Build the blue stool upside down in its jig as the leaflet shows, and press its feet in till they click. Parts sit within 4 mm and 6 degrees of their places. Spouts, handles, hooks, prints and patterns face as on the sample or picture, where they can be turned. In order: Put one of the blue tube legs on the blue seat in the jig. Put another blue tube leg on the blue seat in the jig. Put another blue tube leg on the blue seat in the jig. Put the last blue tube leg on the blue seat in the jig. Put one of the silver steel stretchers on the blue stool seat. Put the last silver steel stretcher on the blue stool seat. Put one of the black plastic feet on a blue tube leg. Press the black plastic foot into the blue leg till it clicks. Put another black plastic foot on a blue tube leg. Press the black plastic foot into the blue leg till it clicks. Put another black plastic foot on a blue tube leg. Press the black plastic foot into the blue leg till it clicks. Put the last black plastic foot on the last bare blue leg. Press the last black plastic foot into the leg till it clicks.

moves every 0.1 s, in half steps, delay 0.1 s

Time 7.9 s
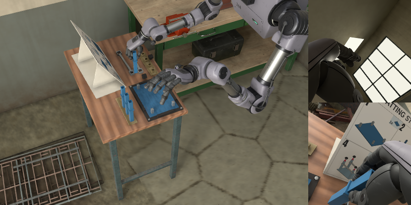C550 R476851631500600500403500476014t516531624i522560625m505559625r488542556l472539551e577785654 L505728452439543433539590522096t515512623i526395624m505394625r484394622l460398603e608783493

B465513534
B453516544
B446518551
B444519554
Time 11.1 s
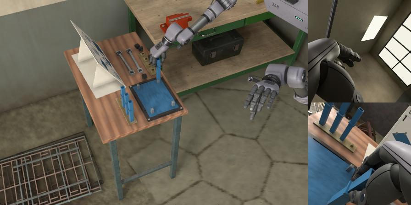C550 R508855621498600498410498457014t516531624i522560625m505559625r488543556l472540551e600777664 L581728434458543420532590531096t515512623i526395624m505394625r484394622l460398603e669783500

R513538506
R515530506t503532486m500484493
hold
hold
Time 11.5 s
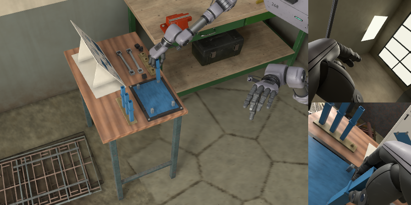C550 R508856621498600498410498456013t515531624i522560625m505559625r488543556l472540551e600778663 L581728434458543420532590531096t515512623i526395624m505394625r484394622l460398603e669783500

R517538506503502496500
R521550509503502494500
R523558509
R523560509
R523560507
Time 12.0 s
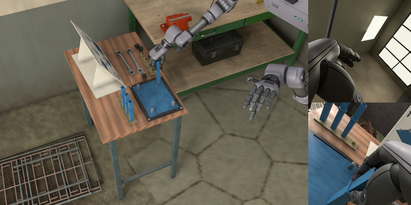C550 R509860621499600499410499456014t515531623i522560625m505560624r488543556l472540551e600780660 L581728434458543420532590531096t515512623i526395624m505394625r484394622l460398603e669783500

R525558509501504494500
R523548509
R525544511
hold
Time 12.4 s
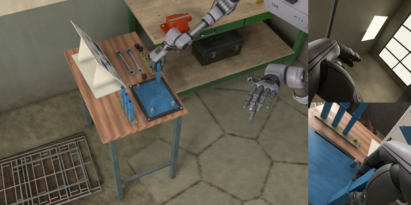C550 R509863621499600498410499457014t514530623i522559624m505559623r488543556l472540551e600781659 L581728434458543420532590531096t515512623i526395624m505394625r484394622l460398603e669783500

hold
R518526504501500496500t502517495i499493498m500492498
R512508498500500498500t500501500i500499500m500499500
R508502497500500500500t500499500i500501500m500501500
R502498498
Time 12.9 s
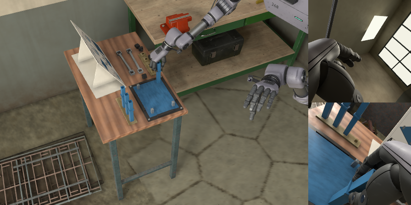C550 R510863621499600499410499456018t514528624i522561625m505560624r488543556l472540551e600781660 L581728434458543420532590531096t515512623i526395624m505394625r484394622l460398603e669783500

Rt500500499i500501500
Rm500501500
Rt500496500i500505500m500505500
Rt501492500i501509500m500511500r500498505l500499504
Rt501492501i501510501m500510501r500499505
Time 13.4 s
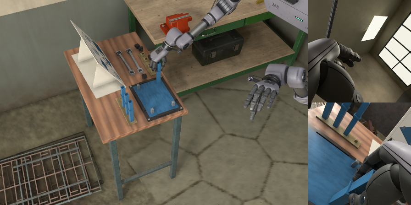C550 R510862621499600499410499456023t514526623i522564625m505564624r488543556l472540551e600780660 L581728434458543420532590531096t515512623i526395624m505394625r484394622l460398603e669783500

Rt500496501m500507501r500499505l500499505
R500496500t500500501i500503500m500502501r500499505l500499504
R500476500t500499500i500503500m500503500r500499505l500499504
R500454500t500499500m500502500r500499504
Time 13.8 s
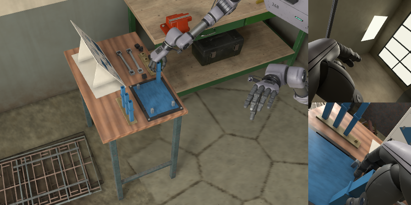C550 R510862621499600499410499457037t515520625i523572625m505572625r489541563l473538558e600780661 L581728434458543420532590531096t515512623i526395624m505394625r484394622l460398603e669783500

R496434497l500499501
R495426493
R486424486
R479432479
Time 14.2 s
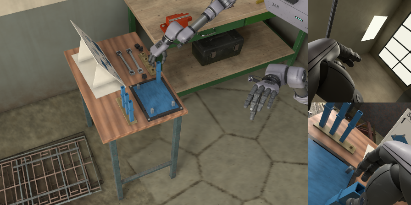C550 R509847620499600499410499457041t515519624i523575626m505574625r489540566l473537559e598774670 L581728434458543420532590531096t515512623i526395624m505394625r484394622l460398603e669783500

R470440470
R461444460500502500500
R450448451
R447452446
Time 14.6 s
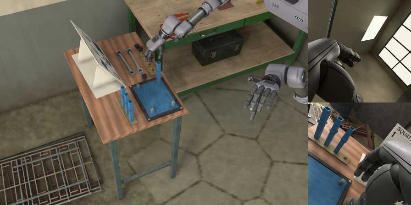C550 R502835613499600499410499457041t515519624i523575626m505574625r489540566l473537559e591773666 L581728434458543420532590531096t515512623i526395624m505394625r484394622l460398603e669783500

R454460455
R466472467
R482484481
hold
